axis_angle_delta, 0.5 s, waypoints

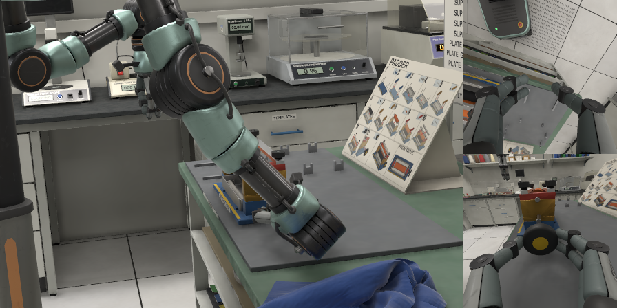R 365 -250 886, 46 88 -14, 89 -46 0, 47, tips 0 -33 145, 12 32 146, -12 31 146. L 414 270 1017, 0 0 -100, 19 98 0, 36, tips 0 27 145, 12 -26 147, -12 -25 146. Base. Camera -568 -1304 1332, 60 77 -23, 78 -62 -5

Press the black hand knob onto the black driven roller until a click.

right position: 0.0 0.1 -0.6; rotation: -0.78 0.62 0.12 0.5; gripper: 3.2; thumb: 0.0 2.6 -0.9; index: 0.0 -2.0 -0.5; middle: 0.0 -1.9 -0.5
left position: 0.0 0.0 0.0; rotation: -0.58 0.82 0.01 0.1; gripper: 3.6; thumb: 0.0 0.0 0.0; index: 0.0 0.0 0.0; middle: 0.0 0.0 -0.1
